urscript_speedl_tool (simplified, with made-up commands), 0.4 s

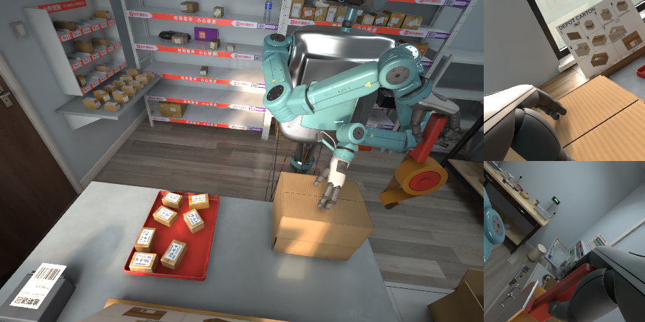R 494 297 465, 28 95 -11, 94 -29 -16, 17, tips 15 32 124, 20 62 125, 5 64 125. L 299 558 492, -27 96 -1, 11 4 99, 88, tips 16 6 124, 21 -97 126, 5 -99 125. Base. Camera 797, 4 66 75, 100 -6 0

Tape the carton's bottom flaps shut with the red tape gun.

right: speedl(in_tool([0.041, 0.018, 0.213, 0.27, -0.02, -0.04]), a=5)
right: rq_move(250)
right: set_thumb([0.000, 0.000, 0.000])
right: set_index([0.000, 0.000, 0.000])
right: set_middle([0.000, 0.000, 0.000])
left: speedl(in_tool([0.000, 0.000, 0.000, 0.00, 0.00, 0.00]), a=5)
left: rq_move(27)
left: set_thumb([0.001, 0.002, 0.001])
left: set_index([0.000, -0.003, 0.000])
left: set_middle([0.000, 0.000, 0.000])
set_base([0.000, 0.000, 0.000])
